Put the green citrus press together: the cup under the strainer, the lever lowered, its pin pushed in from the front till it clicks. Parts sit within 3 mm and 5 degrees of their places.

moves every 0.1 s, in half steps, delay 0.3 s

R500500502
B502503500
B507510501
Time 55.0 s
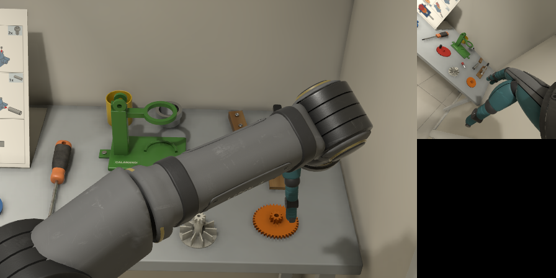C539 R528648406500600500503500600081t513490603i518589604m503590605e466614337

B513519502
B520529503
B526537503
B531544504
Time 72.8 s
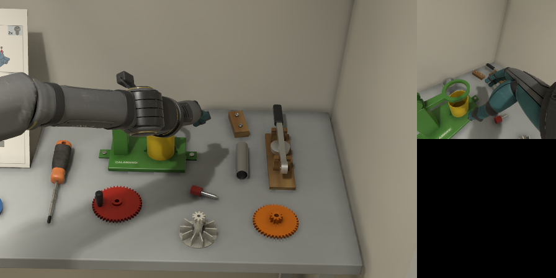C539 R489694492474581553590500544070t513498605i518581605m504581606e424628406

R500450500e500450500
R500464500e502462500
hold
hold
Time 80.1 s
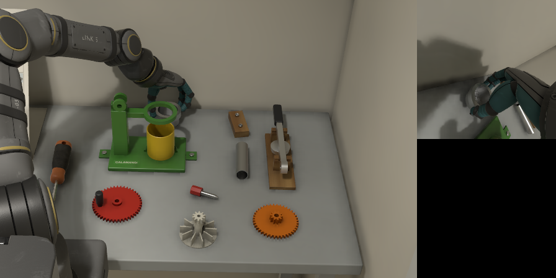C539 R484719536500600501586500551051t513506605i518570605m504570605e424636462

R500496500i499488499m500493499
R500478500
R502454498
R505428491500502500500
R511408479500504500500
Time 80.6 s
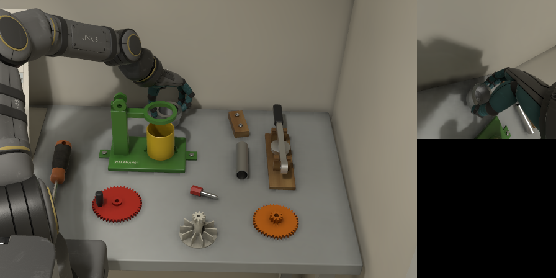C539 R484718536500600501586500551050t513508605i518569605m503570605e424636461

R518394468500508500500
R521386460500512500500
R516394456498518502500
R506404456498526502500e478470465
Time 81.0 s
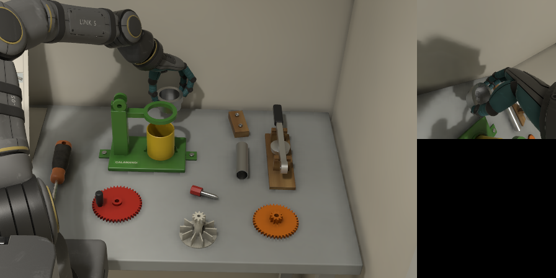C539 R485703533500600501587499549049t513508605i518569605m503570605e424628456

R494422457498534500500
R481436461500538500500
R475452462500542500500
R472464464498544500500
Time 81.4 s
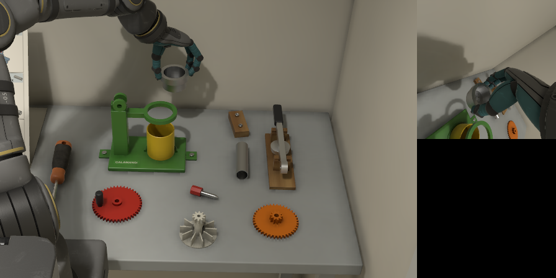C539 R487686525500600500593500536049t513508605i518569605m503570605e421621449

R475478462498546500500
R481490461498546500500
R489506458500544500500
R495518459500542500500
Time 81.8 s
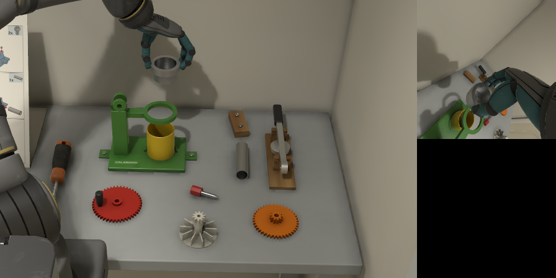C539 R482679519500600500599500510049t513508605i518569605m503570605e415622447

R501528462498536500500
R504536468498530500500
R505542478498520500500
R502544488500512500500
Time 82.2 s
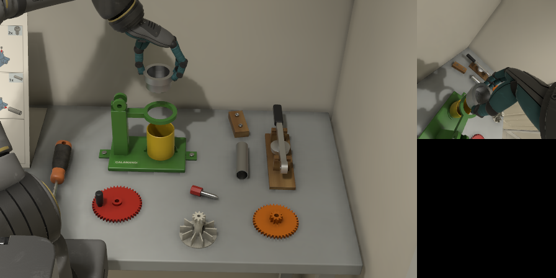C539 R481681511500600501599500484049t513508605i518569605m503570605e411625447

R501530494
hold
R502504500
hold
